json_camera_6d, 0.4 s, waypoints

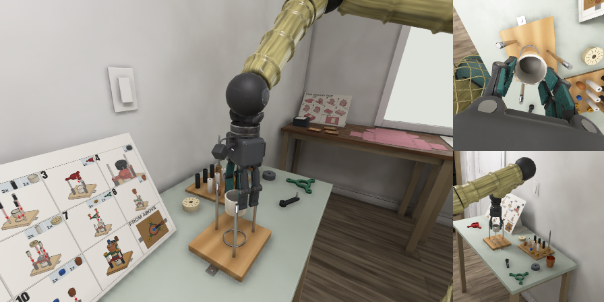R 35 103 499, -3 94 35, -44 -33 84, 54. Base. Camera 423, 3 -94 -35
{"arm": {"position": [0.035, 0.103, 0.499], "rotation": [-0.897, 0.129, -0.423, -0.441, -0.326, 0.836], "gripper": 0.054}, "base": [0.000, 0.000, 0.000]}

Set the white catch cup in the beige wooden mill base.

{"arm": {"position": [0.034, 0.153, 0.517], "rotation": [-0.897, 0.127, -0.423, -0.440, -0.328, 0.836], "gripper": 0.051}, "base": [0.000, 0.000, 0.000]}
